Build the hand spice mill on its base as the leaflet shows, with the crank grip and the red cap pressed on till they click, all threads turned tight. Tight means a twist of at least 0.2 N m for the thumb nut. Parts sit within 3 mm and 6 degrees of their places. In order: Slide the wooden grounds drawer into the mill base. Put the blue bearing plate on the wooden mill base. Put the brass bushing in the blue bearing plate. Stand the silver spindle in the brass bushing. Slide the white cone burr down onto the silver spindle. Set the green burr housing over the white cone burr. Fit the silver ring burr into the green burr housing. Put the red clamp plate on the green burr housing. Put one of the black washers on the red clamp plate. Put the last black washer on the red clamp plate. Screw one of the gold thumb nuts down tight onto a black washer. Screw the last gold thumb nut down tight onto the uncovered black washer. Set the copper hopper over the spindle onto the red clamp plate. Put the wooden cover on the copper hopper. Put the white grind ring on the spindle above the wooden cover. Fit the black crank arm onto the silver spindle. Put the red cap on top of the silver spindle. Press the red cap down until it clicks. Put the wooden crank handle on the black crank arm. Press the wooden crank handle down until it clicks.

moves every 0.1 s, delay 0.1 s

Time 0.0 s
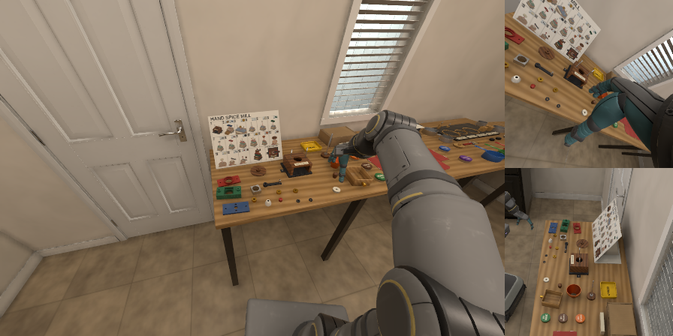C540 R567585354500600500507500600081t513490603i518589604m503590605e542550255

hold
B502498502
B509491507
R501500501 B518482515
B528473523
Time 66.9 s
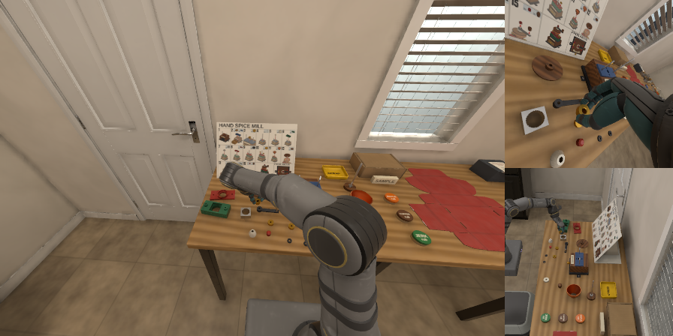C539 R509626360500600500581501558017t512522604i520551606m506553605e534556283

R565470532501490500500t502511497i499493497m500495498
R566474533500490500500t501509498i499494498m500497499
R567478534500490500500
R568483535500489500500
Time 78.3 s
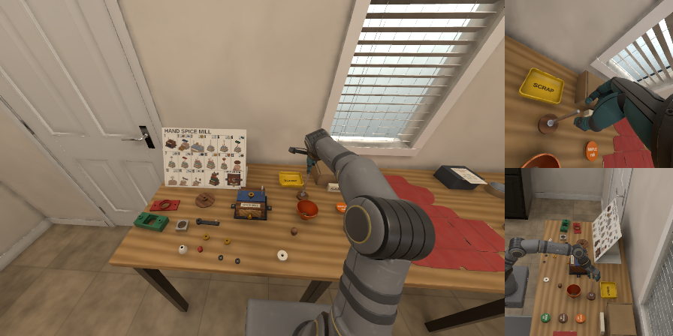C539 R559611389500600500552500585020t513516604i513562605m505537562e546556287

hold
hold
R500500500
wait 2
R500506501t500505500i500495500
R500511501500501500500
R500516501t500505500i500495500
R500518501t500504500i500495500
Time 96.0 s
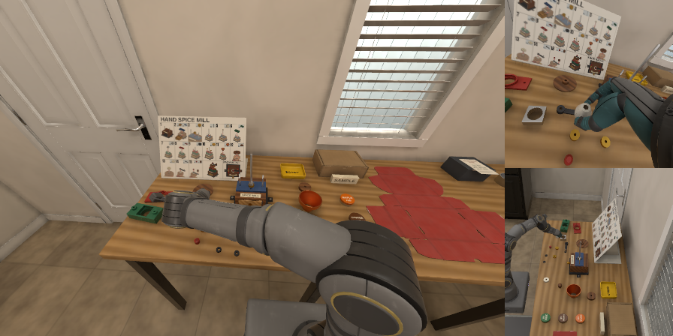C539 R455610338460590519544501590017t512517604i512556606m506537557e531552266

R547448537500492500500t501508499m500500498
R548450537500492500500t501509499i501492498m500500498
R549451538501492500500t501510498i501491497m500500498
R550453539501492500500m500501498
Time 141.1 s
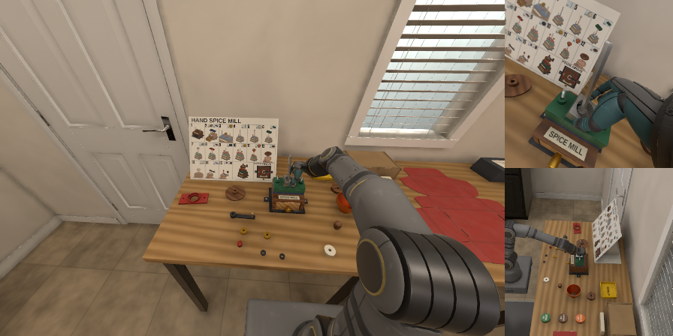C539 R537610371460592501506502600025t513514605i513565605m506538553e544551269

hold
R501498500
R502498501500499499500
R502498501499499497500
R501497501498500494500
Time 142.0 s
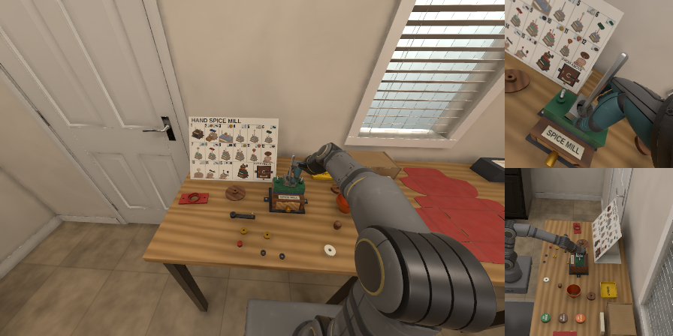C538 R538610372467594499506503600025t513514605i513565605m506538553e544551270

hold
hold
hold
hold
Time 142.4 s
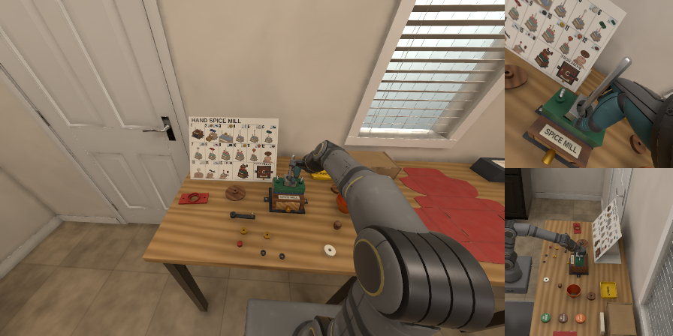C538 R538610372471596498506504600025t513514605i513565605m506538553e543551270

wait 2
R501500500
hold
R501501500
R501502500t500513498i501484498
R501503500
R501503500
R501503500
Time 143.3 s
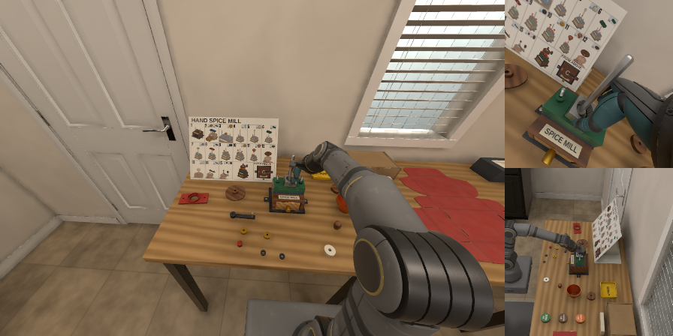C538 R538610372471596498506504600025t513514605i513565606m506538553e543551270

R501503500
R500503500
R500503500
hold
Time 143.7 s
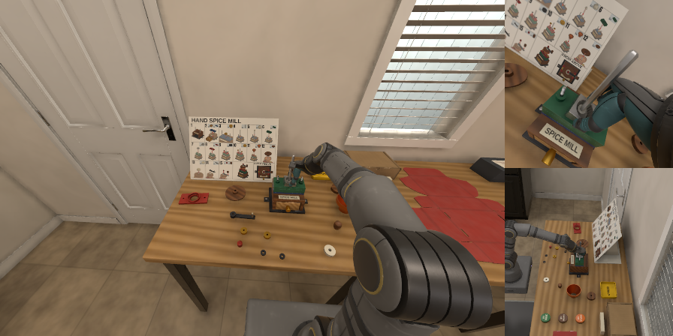C538 R538611372471596498506504600025t513514605i512565606m506538553e544551270

hold
R501499500
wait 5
R501500500t500508499i501491499
Rt500501500i500498500
Rt500499500i500501500
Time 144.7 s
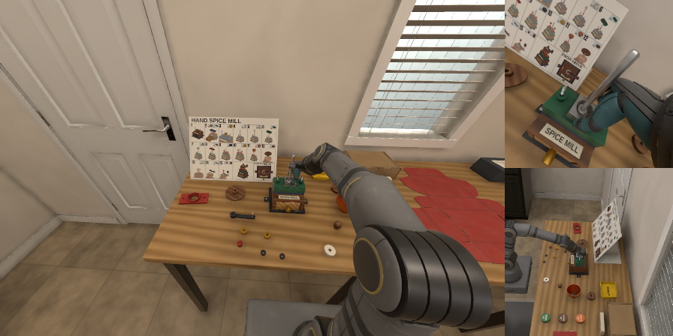C538 R538611372471596498506504600026t513513605i513565606m506538553e544551270

Rt500499500i500501500
Rt500498500i500502500
Rt500498500i500502500
Rt500493500i500507500m500499503
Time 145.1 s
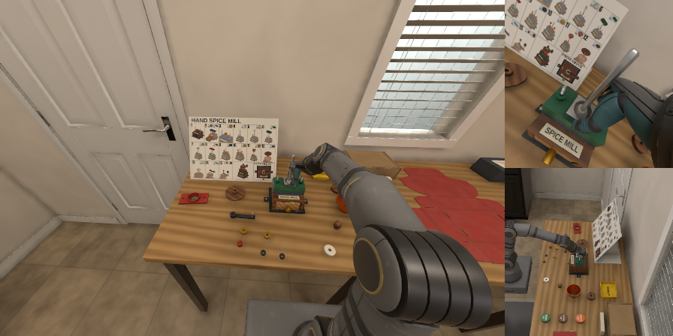C538 R538612372471596498506504600029t513511605i512567606m506538553e543551270

Rm500500505
Rm500500505
Rm500500505
R502497499m500499504
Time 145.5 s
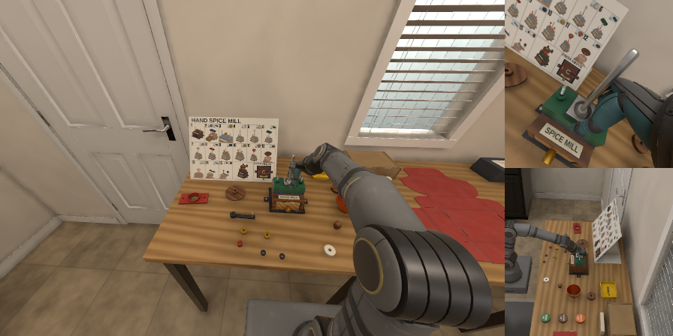C538 R538611372471596498506504600038t513505605i512574606m506537558e543551270

R507490495501499502500m500499503
R512484491502497504500
R515482487502496506500t500501500m500500501
R515486486502495506500
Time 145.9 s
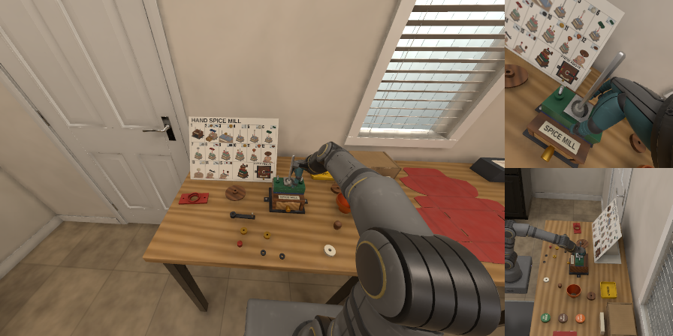C538 R540609370469595498505503600038t513504605i512574606m506536562e544551269

R511491490
hold
hold
hold
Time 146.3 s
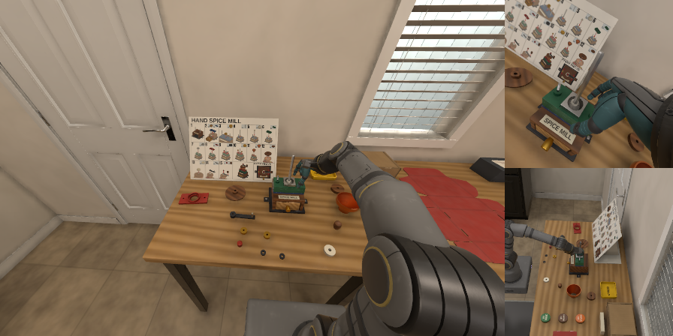C538 R543606367465594499501502600038t513505605i512574606m506536562e544550266

hold
R500500500
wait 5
R500501500
hold
hold
hold
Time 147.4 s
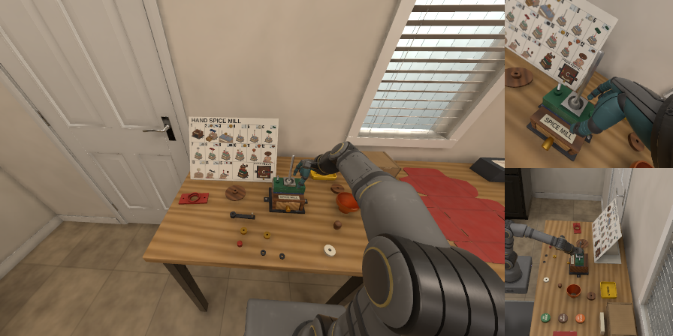C538 R543606367465594499501502600038t513505605i512574606m506536562e544550266

R502483501t500496500i500504500
R504465501t500490500i500509500
R504445501500500501500t500489499i500510499
R501433500t500493499
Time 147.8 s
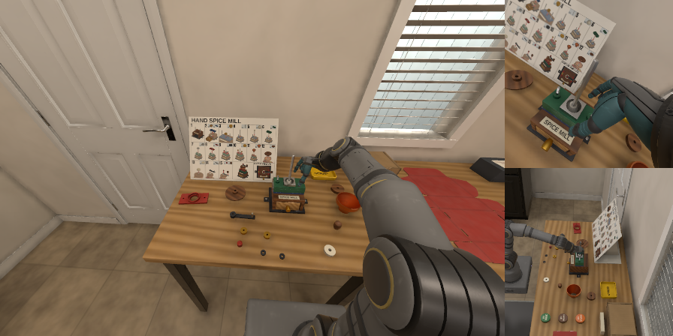C538 R543601367465594499501502600048t513498605i512581606m506536562e544550266

R495427500
R487425501500499501500
R477427502
R468431503
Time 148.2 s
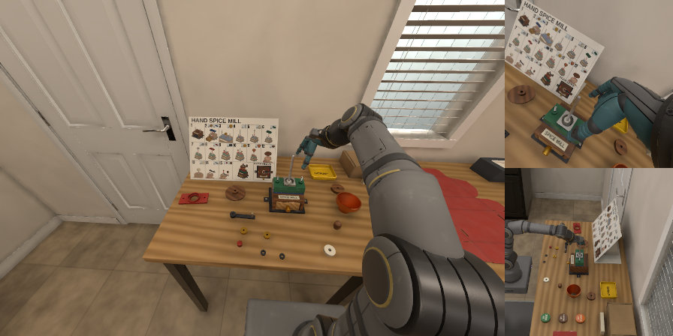C538 R541579367464593499500502600052t513494604i512581606m506536562e544550266

R457438504
R447446504501500501500
R438458505
R432470505501499502500
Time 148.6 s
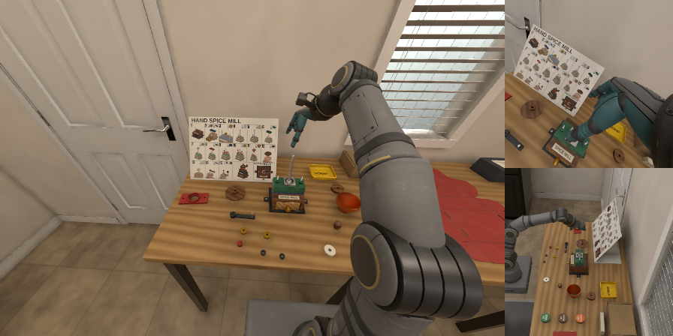C538 R528561368464593498500502600052t513494604i512581606m506536562e543551272

R427484505
R425495505
R424507505
R426517505
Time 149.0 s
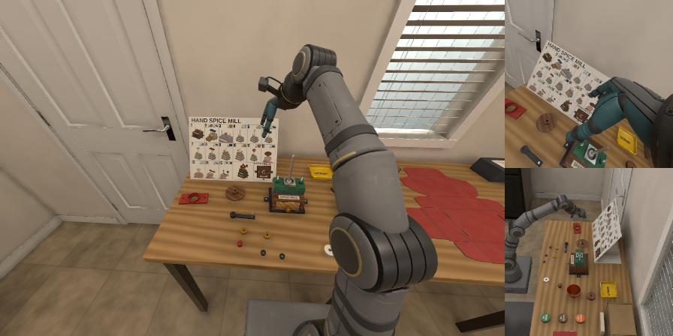C538 R507555370463593499499501600052t513494604i512581606m506536562e540553278

R428527506500499502500
R431534505
R434541505
R438546504
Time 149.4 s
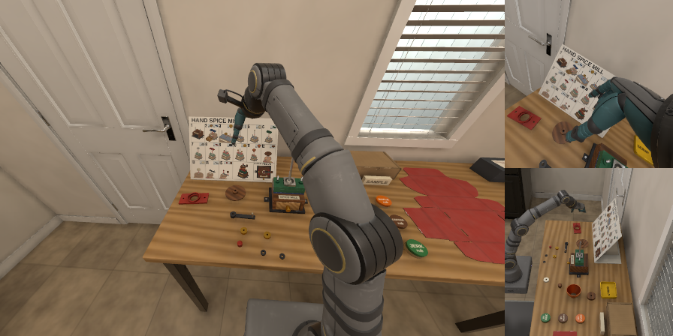C538 R485563372462593498499501600052t513494604i512581606m506536562e534555281

R442551504501499501500
R445555503
R449558503
R452561503501499502500
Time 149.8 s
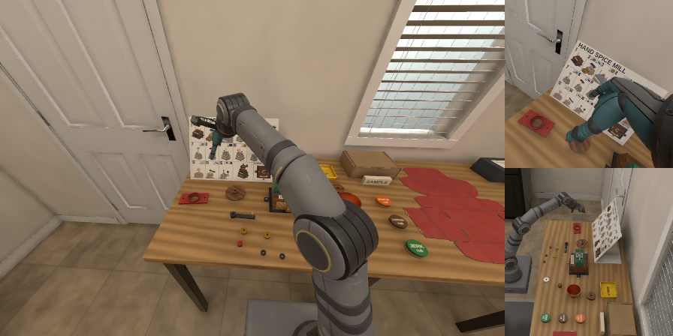C538 R467579373462592498498501600052t513494604i512581606m506536562e529556283

R456563503
R459565503
R462567502
R465569502
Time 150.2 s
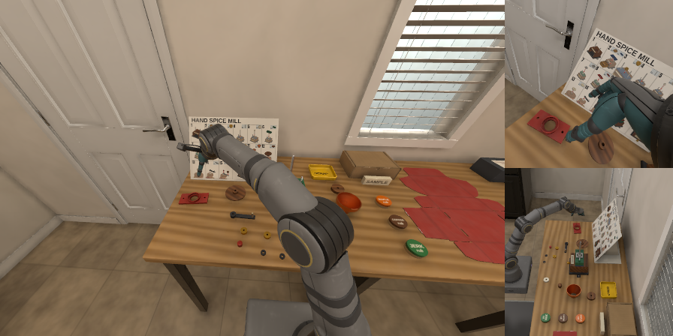C538 R453598374461592499497500600052t513494604i512581606m506536562e524559286

R467570502500499501500
R470570502
R474566502
R479559501500500501500
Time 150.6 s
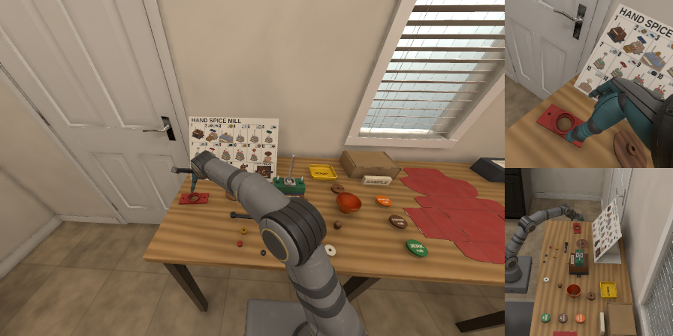C539 R441621372460592498495500600052t513494604i512581606m506536562e517566288

R486542500
hold
hold
hold
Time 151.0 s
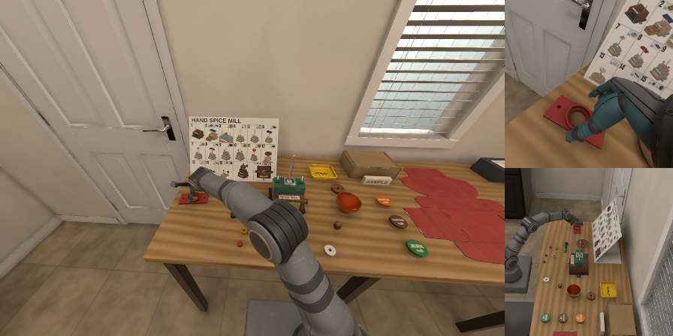C539 R436634372460591498495500600052t513494604i512581606m506536562e511571291

hold
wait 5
R501498501
hold
hold
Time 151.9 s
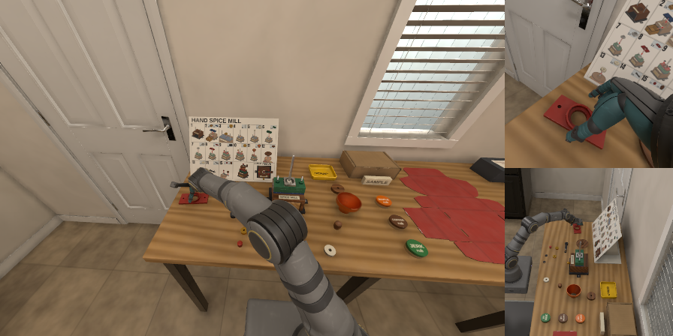C539 R436634372460591498495500600052t513494604i512581606m506536562e511572291

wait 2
R501504500t500507500i500499499
R501509499501499501500i500499499
R501514499t500506500i500500499
R501515499t500506500i500503498
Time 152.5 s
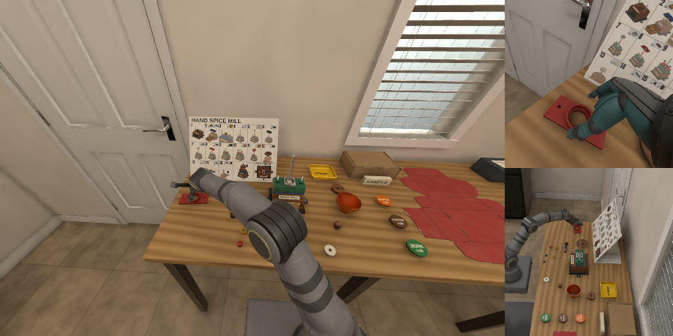C539 R436635372459591498495500600046t513499604i512578607m506536562e511572291

R501514500500499500500t500507500i500504498
R501511500
R501507500t500505500i500508498
R501504500t500504500
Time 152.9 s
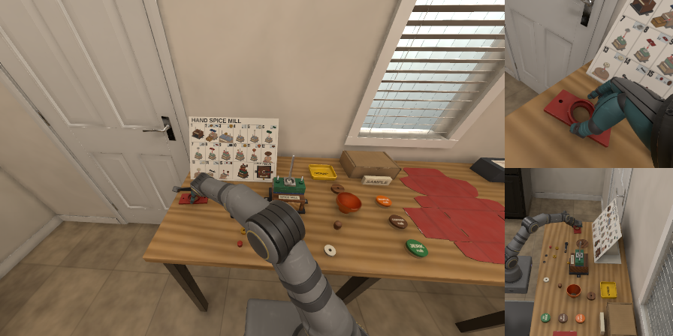C539 R436639372459591498494500600038t513506604i513577607m506536562e510573292

Rt500503500i500503499
Rt500507500i500495501m500500498
Rt501512499i501488501m500500497
Rt501512499i501490501
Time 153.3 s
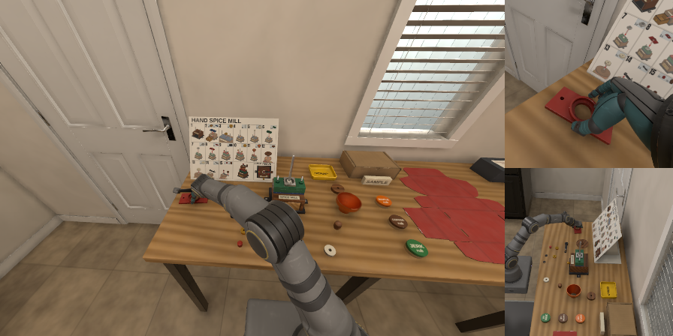C539 R436640371459591498494500600035t513510604i513579607m506537562e510573292

Rt500511499m500500497
R501500500i500494500
Rm500500497
Rt501511499
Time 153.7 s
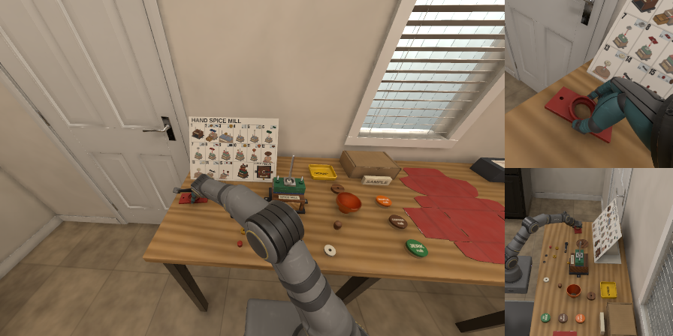C539 R436640372459591498494500600031t513512604i513574608m506537558e510573292

Rm500500497
hold
Rt500509499i500496500
Rt500503500i500499500m500500501
Rt500499500i500501500
Rt500499500i500502500
Rt500498500i500502500
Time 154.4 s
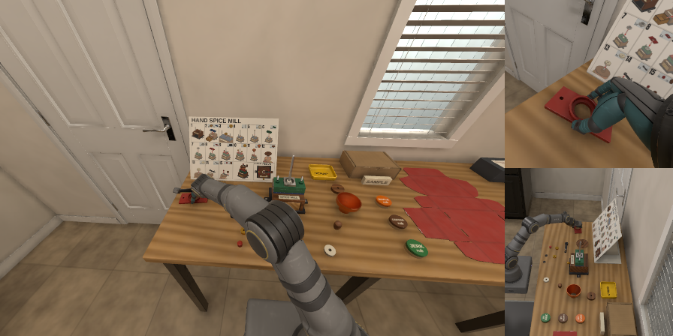C539 R436640372459591498494500600033t513510605i513575607m506537555e510573292

Rt500498500i500502500
Rt500493500i500504499m500500501
Rt500486500i500508498m500500504
Rt500486500i500509498m500500505
Ri500508498m500500505
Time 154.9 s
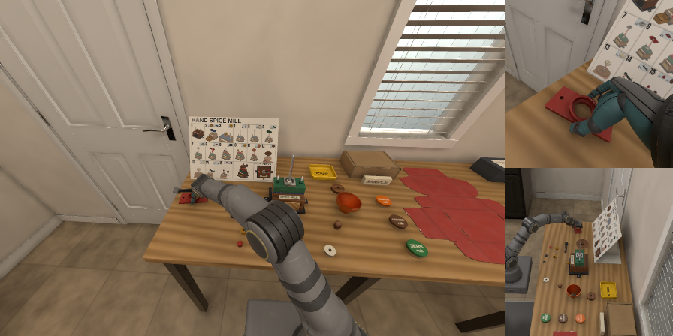C539 R436641371459591498494500600043t513503605i513580606m506537557e510573292

R501498500
R501491500i500501500
R501483500i500499500
R501477500i500498501
